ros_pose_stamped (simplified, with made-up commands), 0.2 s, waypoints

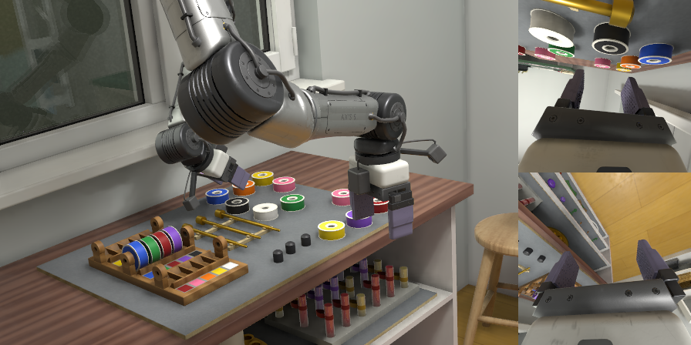R 329 -118 147, 0 0 -100, 64 -77 1, 94. L -32 263 90, 39 65 -66, -86 51 0, 60. Camera 453 -1286 628, -25 92 -31, 97 23 -10
right_pose: {position: {x: 0.3292, y: -0.1176, z: 0.1470}, orientation: {x: 0.941, y: 0.339, z: 0.001, w: 0.003}}
right_gripper: {position: 0.0940}
left_pose: {position: {x: -0.0324, y: 0.2635, z: 0.0899}, orientation: {x: -0.448, y: 0.792, z: 0.205, w: 0.361}}
left_gripper: {position: 0.0604}

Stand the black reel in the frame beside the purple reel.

right_pose: {position: {x: 0.3292, y: -0.1178, z: 0.1470}, orientation: {x: 0.941, y: 0.339, z: 0.001, w: 0.003}}
left_pose: {position: {x: -0.0317, y: 0.2654, z: 0.0767}, orientation: {x: -0.447, y: 0.788, z: 0.209, w: 0.368}}
